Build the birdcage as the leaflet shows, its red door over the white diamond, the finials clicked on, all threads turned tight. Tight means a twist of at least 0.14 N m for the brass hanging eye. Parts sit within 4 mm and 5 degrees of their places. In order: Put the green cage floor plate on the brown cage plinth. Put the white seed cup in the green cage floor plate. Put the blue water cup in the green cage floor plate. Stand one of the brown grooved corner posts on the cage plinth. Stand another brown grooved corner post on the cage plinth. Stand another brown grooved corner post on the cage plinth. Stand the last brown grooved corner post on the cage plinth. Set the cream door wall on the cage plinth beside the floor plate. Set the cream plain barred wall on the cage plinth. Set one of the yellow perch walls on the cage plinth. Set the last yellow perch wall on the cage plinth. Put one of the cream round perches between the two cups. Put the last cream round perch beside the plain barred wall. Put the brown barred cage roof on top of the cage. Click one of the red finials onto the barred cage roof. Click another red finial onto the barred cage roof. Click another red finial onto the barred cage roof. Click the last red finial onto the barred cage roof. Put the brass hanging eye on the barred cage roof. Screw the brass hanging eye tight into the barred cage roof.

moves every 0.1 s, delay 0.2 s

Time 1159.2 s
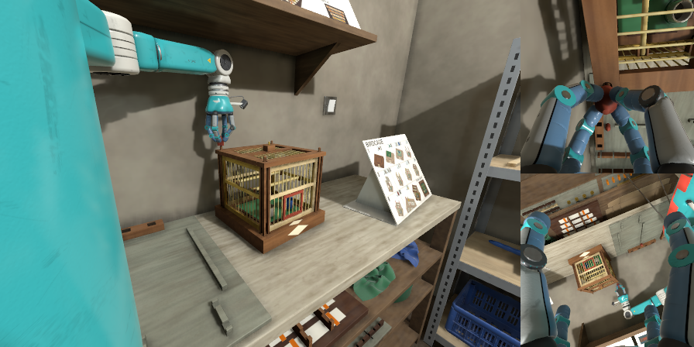C516 R588480226452576543430437533126t500427623i572500623m500572623r428500623e607482146 L468519415499600501598501481015t500512622i514500622m500484622r486500622e430470353 E555516

L499502499i476496484r524496485
Li476496484r524496485
Li476496484r524496485
Li476496484m500527481r524496484
Li476496484r524496484
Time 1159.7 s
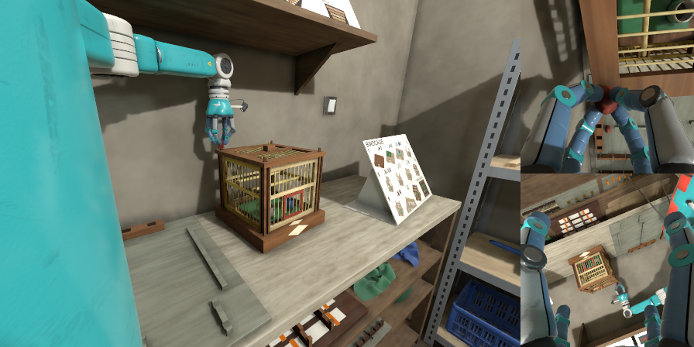C516 R588480226452576543430437533126t500427623i572500623m500572623r428500623e607482146 L468521415499600501598501481015t500513622i514500622m500484622r486500622e430471353 E555516

L500498500t500484490i474496481m500530478r526496482
L500502500t500477483i465497470m500538466r535497471
L500507499t500476483i464497469m500538465r536497470
L499509499i465497469m500539465r536497469
L499511500i465497469m500538466r536497469
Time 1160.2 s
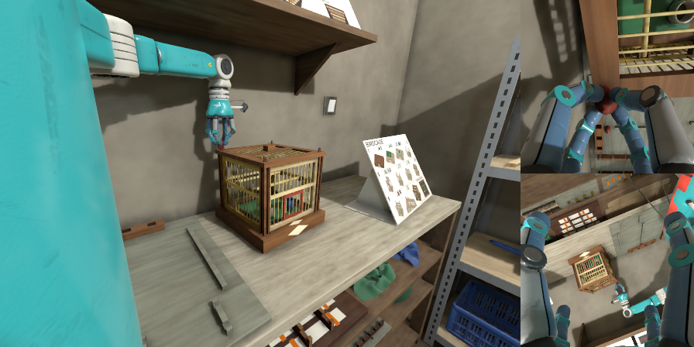C516 R588480226452576543430437533126t500427623i572500623m500572623r428500623e607482146 L468522415499600501598501481014t500512622i514500622m500484622r486500622e430471353 E555516

L499512500i465497470r536497470
Li465497470r535497470
Lt500475481m500537470
hold
L499508501
